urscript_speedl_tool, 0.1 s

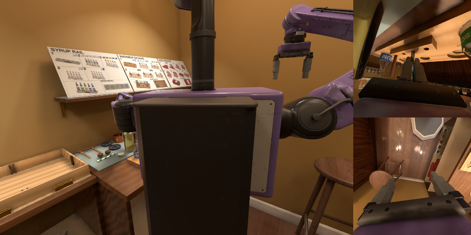R 461 3 661, 0 100 0, -96 0 27, 94. L -129 341 944, 8 71 -70, 99 0 12, 10. Base. Camera 428, -1 23 97, 100 4 0

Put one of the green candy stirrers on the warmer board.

speedl(in_tool([0.000, 0.000, 0.000, 0.00, 0.00, 0.00]), a=5) # right
rq_move(0) # right
speedl(in_tool([0.011, 0.006, 0.023, 0.00, 0.00, 0.00]), a=5) # left
rq_move(255) # left
set_base([0.000, 0.000, 0.00])
